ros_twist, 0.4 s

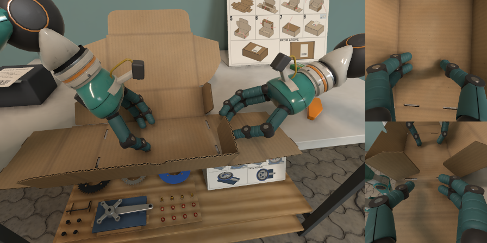R 452 -154 818, 0 84 -54, 100 0 1, 44, tips 0 -30 145, 12 30 146, -12 30 146. L 466 28 803, 6 -46 -88, -100 1 -8, 51, tips 0 35 145, 12 -34 147, -12 -34 147. Base. Head -8 39. Camera 191 -12 1045, 77 -11 -63, -14 -99 0

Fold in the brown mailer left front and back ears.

right_twist: {linear: {x: -0.001, y: -0.010, z: 0.001}, angular: {x: 0.00, y: 0.00, z: 0.00}}
right_gripper: {position: 0.066}
right_thumb: {thumb_x: 0.000, thumb_y: -0.003, thumb_z: -0.001}
right_index: {index_x: 0.000, index_y: 0.000, index_z: 0.000}
right_middle: {middle_x: 0.000, middle_y: 0.000, middle_z: 0.000}
left_twist: {linear: {x: 0.000, y: 0.000, z: 0.000}, angular: {x: 0.00, y: 0.00, z: 0.00}}
left_gripper: {position: 0.052}
left_thumb: {thumb_x: 0.000, thumb_y: 0.000, thumb_z: 0.000}
left_index: {index_x: 0.000, index_y: 0.000, index_z: 0.000}
left_middle: {middle_x: 0.000, middle_y: 0.000, middle_z: 0.000}
cmd_vel: {linear: {x: 0.000, y: 0.000}, angular: {z: 0.000}}
head: {pan: 0.00, tilt: 0.00}
